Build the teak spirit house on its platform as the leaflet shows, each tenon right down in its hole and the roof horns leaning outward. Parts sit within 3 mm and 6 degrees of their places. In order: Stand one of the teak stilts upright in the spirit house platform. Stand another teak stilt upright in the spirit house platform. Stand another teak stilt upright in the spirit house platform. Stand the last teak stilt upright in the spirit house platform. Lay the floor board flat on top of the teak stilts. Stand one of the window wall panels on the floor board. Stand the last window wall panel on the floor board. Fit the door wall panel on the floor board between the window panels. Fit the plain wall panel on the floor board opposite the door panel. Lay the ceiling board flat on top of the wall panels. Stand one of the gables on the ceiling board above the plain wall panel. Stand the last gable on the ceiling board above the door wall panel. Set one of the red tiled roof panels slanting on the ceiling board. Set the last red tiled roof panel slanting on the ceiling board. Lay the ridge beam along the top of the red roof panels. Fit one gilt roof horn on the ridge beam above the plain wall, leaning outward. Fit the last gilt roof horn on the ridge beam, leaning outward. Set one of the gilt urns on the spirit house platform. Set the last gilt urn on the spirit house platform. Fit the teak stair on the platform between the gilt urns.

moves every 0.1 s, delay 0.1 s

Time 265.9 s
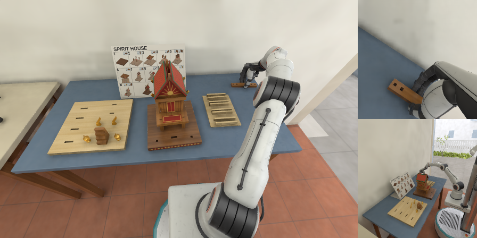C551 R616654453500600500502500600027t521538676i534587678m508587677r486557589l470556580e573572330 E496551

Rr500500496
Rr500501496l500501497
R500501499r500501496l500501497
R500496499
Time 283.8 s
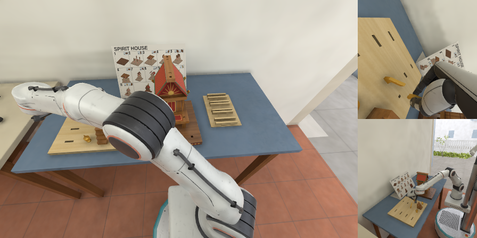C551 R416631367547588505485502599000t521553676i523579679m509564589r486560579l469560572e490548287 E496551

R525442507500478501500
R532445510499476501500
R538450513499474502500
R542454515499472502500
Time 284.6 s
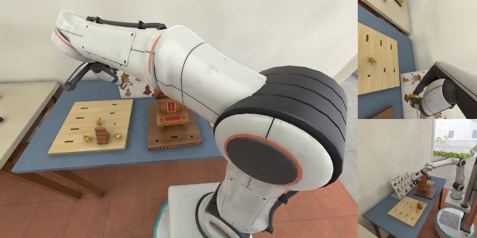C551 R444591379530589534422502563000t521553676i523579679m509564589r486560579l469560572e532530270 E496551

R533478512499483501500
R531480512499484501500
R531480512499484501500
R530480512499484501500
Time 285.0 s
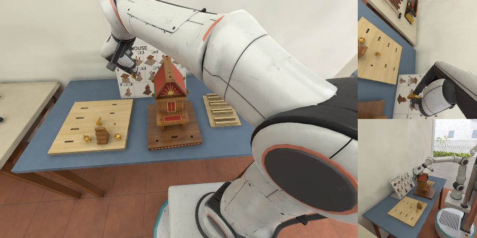C551 R457582385519590540408501540000t521553676i523579679m509564589r486560579l469560572e537530265 E496551

R532479513499484501500
R534478514499483500500
R537476516499482500500
R538476517499482500500
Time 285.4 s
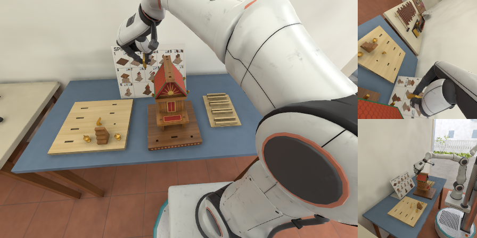C551 R472571391505590544401500511000t521553676i523579679m509564589r486560579l469560572e536530268 E496551

R541475518499483500500
R540477517498485500500
R531489513498489500500
R520505509498493499500
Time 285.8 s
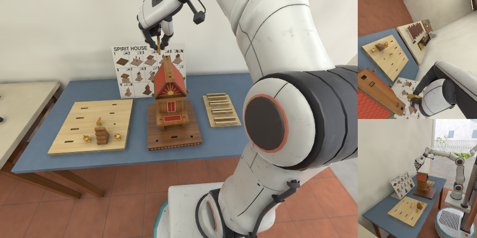C551 R486562398495589545401499490000t521553676i523579679m509564589r486560579l469560572e536531280 E496551

R509510504
R503505500
hold
hold
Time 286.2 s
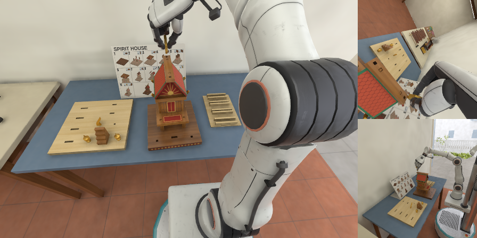C551 R490565399493590543401500486000t521553676i523579679m509564589r486560579l469560572e536532282 E496551

hold
R501502499
R501504500500501501500
R501505500500502501500
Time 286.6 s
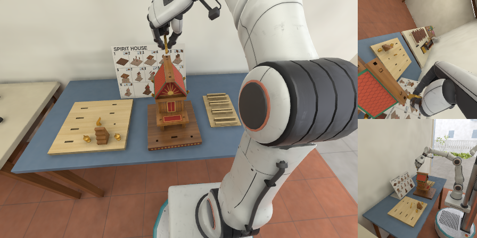C551 R490566399494590543401499487000t521553676i523579679m509564589r486560579l469560572e536532282 E496551

R501504499
R501504499
R501504499
R501504499
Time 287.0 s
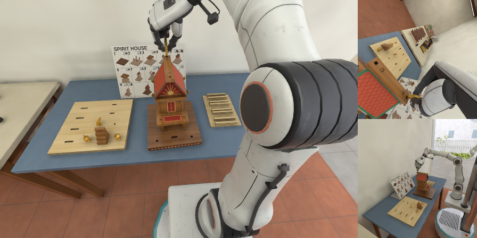C551 R490568399494590543401499488000t521553676i523579679m509564589r486560579l469560572e536532281 E496551

R500502499
R500503499
R501504499
R501504499
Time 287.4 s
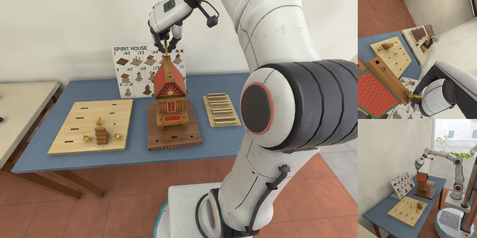C551 R490570399494590543401499488000t521553676i523579679m509564589r486560579l469560572e536532280 E496551

R501504500
R501505500
R501505499
R501499499
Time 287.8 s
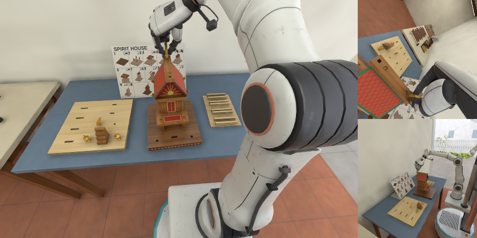C551 R490572400494590543401499488000t521553676i523579679m509564589r486560579l469560572e536531280 E496551

hold
hold
hold
hold
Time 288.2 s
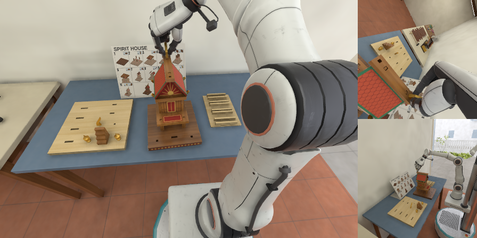C551 R490571400494590543401499488000t521553676i523579679m509564589r486560579l469560572e536531280 E496551

hold
Rt503515495i503482493r500501500
Rt502507498i502491497
Rt499500500i500501500r500499500
Rt500499500r500499500
Rt500498500i500501500
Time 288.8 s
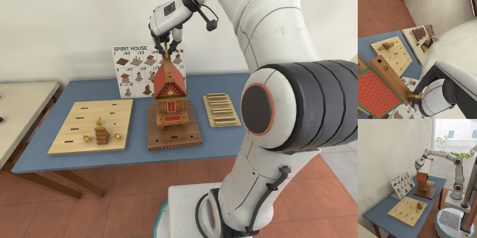C551 R490571400494590543401499488000t521551677i523580679m509564589r486560580l469560572e536531280 E496551

Rt500498500i499502500
Rt500497500i499503500
Rt500492500i498510499m500501504r500499502l500499502
Rt500493500i499509499m500498509r500498509l501497507
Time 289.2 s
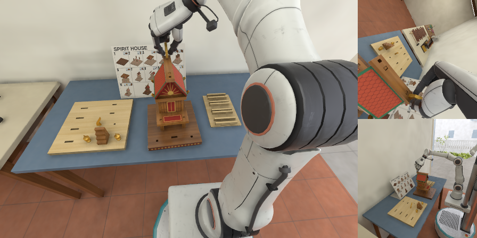C551 R490572400494590543401499488006t521547677i522584678m509564590r486560580l469559572e536531280 E496551

Ri499506500m500499506r500498507l501498505
Rt501499500m499498509l501498507
Rm499499507r500500503l501499506
Rm500499507
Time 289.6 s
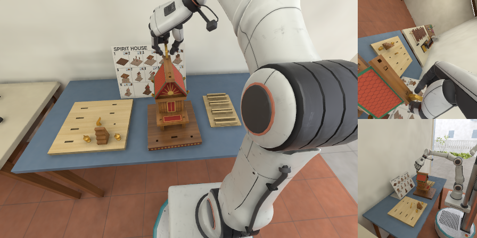C551 R490572400494590543401499488012t521543677i521591679m509562601r486558588l470556581e536531280 E496551

Rr500500503
Rm500501502r500500503l500499502
Ri501499500m499501501r499500503
R501493495t500497500i501502500r499500503
R502483490
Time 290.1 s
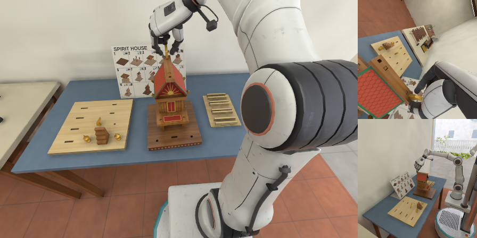C551 R490571399494590543401499488012t521543677i522590679m509562605r486558592l469555585e536531280 E496551

R497480485500502501500
R489484483499506501500
R477498483499509500500
R466515484499512500500
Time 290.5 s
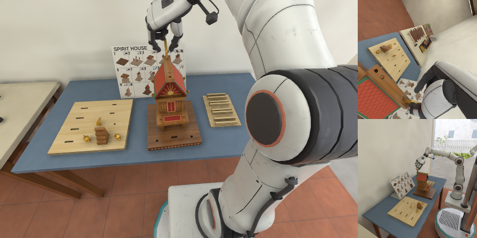C551 R486565394496590542400498494016t521540677i523592678m508562605r485557594l469555585e536530273 E496551

R461524486499514500500
R463524487500514501500
R465523488501515501500
R465524488500516501500
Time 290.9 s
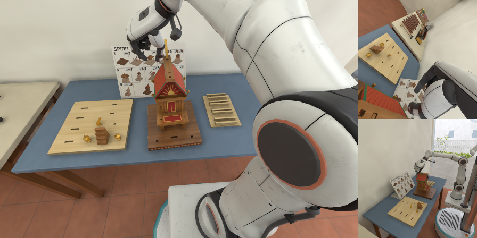C551 R471575388505591540401499515016t521540677i523592678m508562605r485557594l469555585e537530266 E496551

R465524489500516502500
R467523490500515502500
R469521490500515501500
R470520491500515501500
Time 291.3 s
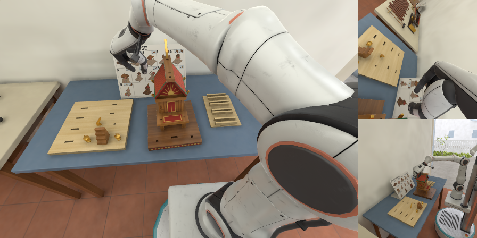C551 R455586383515592536409499542016t521540677i523592678m508562605r485557594l469555585e536530266 E496551

R470520491501515501500
R470521491501515501500
R467523491500517501500
R465524491500518501500
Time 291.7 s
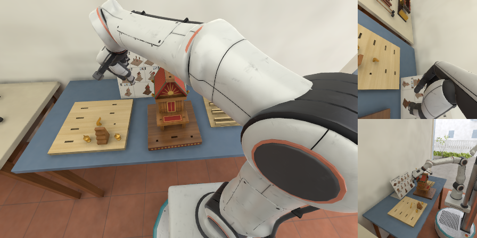C551 R443594380521592532420498560016t521540677i523592678m508562605r485557594l469555585e530531271 E496551

R460528489500520501500
R454531487499523501500
R452533487499524500500
R452534487500524500500
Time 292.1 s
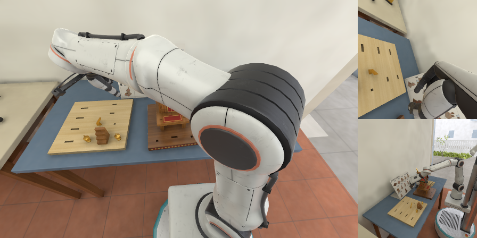C551 R425607375529593521444498583016t521540677i523592678m508562605r485557594l469555585e512536280 E496551

R453534487500522500500
R455532488499520501500
R459531489499518501500
R461531488499515500500
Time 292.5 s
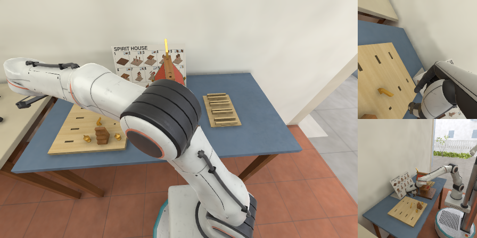C551 R405621369533594509474499597016t521540677i523592678m508562605r485557594l469555585e487551287 E496551

R465529489499513500500
R477526493500510500500
R491522496500505500500
R499512499
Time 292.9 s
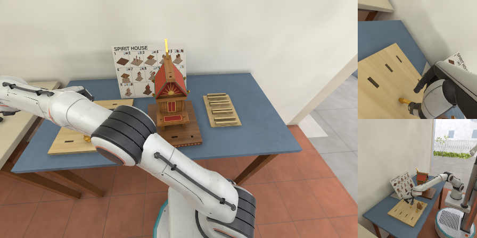C551 R392634365534594503492500600016t521540677i523592678m508562605r485557594l469555585e473565290 E496551

hold
R502499499500500501500
R502499499
hold
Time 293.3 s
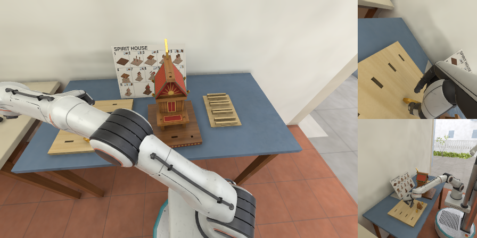C551 R392636365534594502493500600016t521540677i523592678m508562605r485557594l469555585e473565290 E496551

hold
hold
R501498500
hold
hold
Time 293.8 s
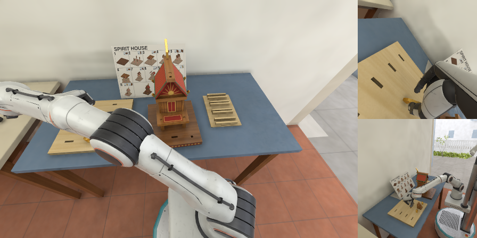C551 R392636365533594502493500600016t521540677i523592678m508562605r485557594l469555585e473565290 E496551

hold
R504505500
R506512501499501499500
R508519501
R508521500
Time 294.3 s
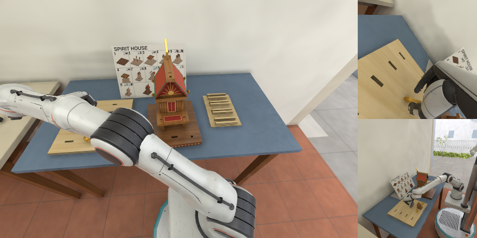C551 R394641366535594501494501600016t521540677i523592678m508562605r485557594l469555585e473565291 E496551

R508517499
R506511500
R504505500
R502501499
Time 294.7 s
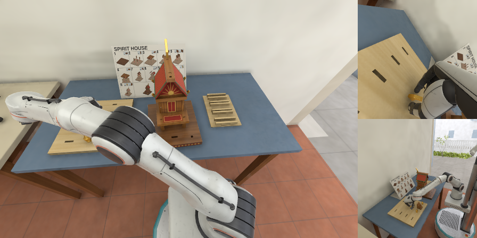C551 R396647366534594501494501600016t521540677i523592678m508562605r485557594l469555585e474564291 E496551

hold
hold
Rt500504500i500496500
Rt500506500i500494500
Rt500506500i500494500
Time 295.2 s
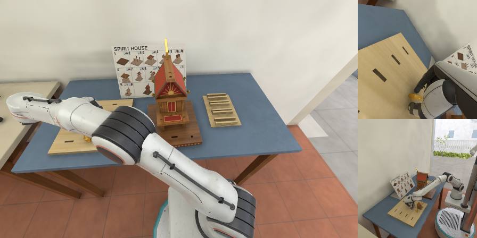C551 R396647366534594501494501600011t521543677i523589679m508562605r485557594l469555585e474564291 E496551

Rt500505500i501494500
Rt500505500i501494500
Rt500505500i501494500
Rt500505500i500494500
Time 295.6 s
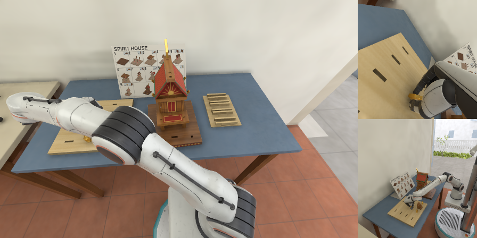C551 R396647366534594501494501600002t522549677i524582679m508562605r485557594l469555585e474564291 E496551

Rt500505500i500494500
Rt500503499i500495498
Rt501509497i501489496m501500497r500500497l501501497
Rt501515494i502483493m501500495r500500496l501501496
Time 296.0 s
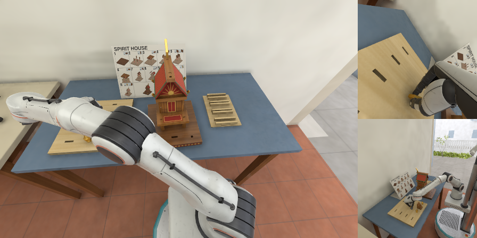C551 R396647366534594501494501600000t522551677i523579679m509562604r485557593l470555584e474564291 E496551

Rt502518494i503482493r500500496
Ri503481493m500500495r500500496l501501496
Rm500500496r500501496
Rm500500496r500501496l501501497
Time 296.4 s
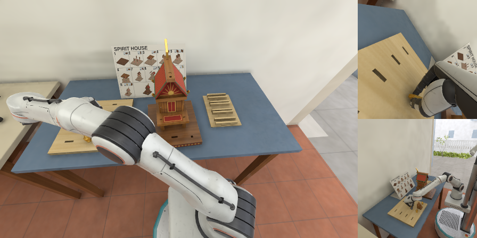C551 R396647366534594501494501600000t521552676i523578678m509562598r486558587l470557579e474564291 E496551

Rt501517494m500500496r500501496l500501497
hold
R501498499m500500496r500501496l500501497
R501491499m500500496r500501496l500501497
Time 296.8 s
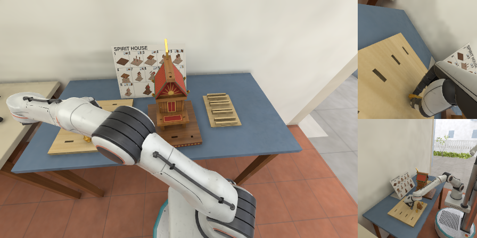C551 R396647366534594501494501600000t521553676i523578679m509563594r486558584l469558576e474564291 E496551

R501484499
R501479499m500501497r500502498l500501498
R501479499
R501486500
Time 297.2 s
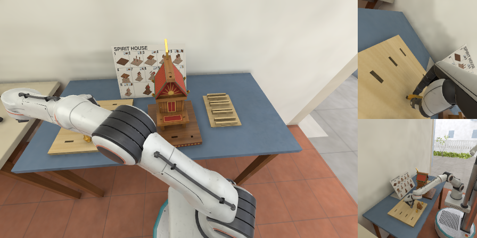C551 R396641366534594501494501600000t520553676i523578679m509563590r486560580l469559573e475563290 E496551

R501494500
hold
hold
hold
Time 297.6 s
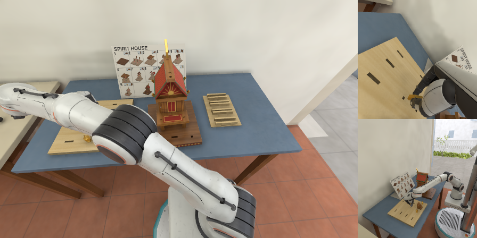C551 R396638366534594501494501600000t520553676i523578679m509564589r486561580l469559572e475563290 E496551

B500506500
B500515500
B501526500
B501536500
B501545501
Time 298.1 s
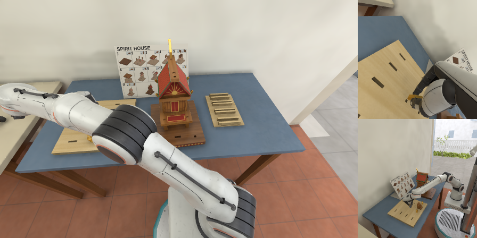C551 R396638366534594501494501600000t520553676i523578679m509564589r486561580l469559572e472563290 E496551

B501553501
B501560500
B501564500
B501567501
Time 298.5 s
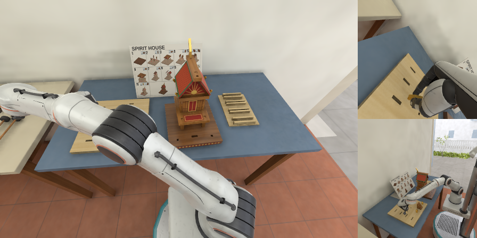C551 R396638366534594501494501600000t520553676i523578679m509564589r486561580l469559572e471563290 E496551

R501499499 B502567501
B502565500
B501564500
B501559501
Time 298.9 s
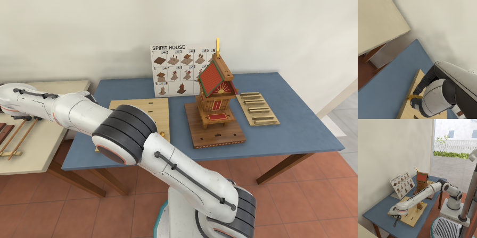C551 R396638366534594501494501600000t520553676i523578679m509564589r486561580l469559572e475563290 E496551

B501551501
B501543500
B501535500
B501524500
